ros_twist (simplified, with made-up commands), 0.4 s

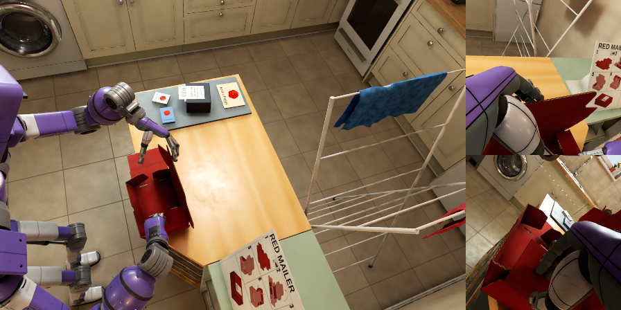R 464 -140 902, 20 19 -96, -2 98 19, 26, tips 15 26 124, 21 67 126, 4 68 125, -12 68 122. L 518 31 1087, -18 -71 -68, -98 9 17, 92, tips 15 7 125, 21 -100 125, 4 -100 125, -13 -101 122. Base. Camera 486 -489 1986, 26 45 -86, 94 -33 11

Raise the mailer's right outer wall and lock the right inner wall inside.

right_twist: {linear: {x: -0.001, y: 0.026, z: -0.042}, angular: {x: 0.02, y: 0.04, z: 0.00}}
right_gripper: {position: 0.026}
right_thumb: {thumb_x: 0.000, thumb_y: 0.000, thumb_z: 0.000}
right_index: {index_x: 0.002, index_y: -0.002, index_z: -0.003}
right_middle: {middle_x: 0.000, middle_y: 0.000, middle_z: 0.000}
right_ring: {ring_x: 0.000, ring_y: 0.000, ring_z: 0.000}
left_twist: {linear: {x: 0.000, y: 0.000, z: 0.000}, angular: {x: 0.00, y: 0.00, z: 0.00}}
left_gripper: {position: 0.092}
left_thumb: {thumb_x: 0.000, thumb_y: 0.000, thumb_z: 0.000}
left_index: {index_x: 0.000, index_y: 0.000, index_z: 0.000}
left_middle: {middle_x: 0.000, middle_y: 0.000, middle_z: 0.000}
left_ring: {ring_x: 0.000, ring_y: 0.000, ring_z: 0.000}
cmd_vel: {linear: {x: 0.000, y: 0.000}, angular: {z: 0.000}}
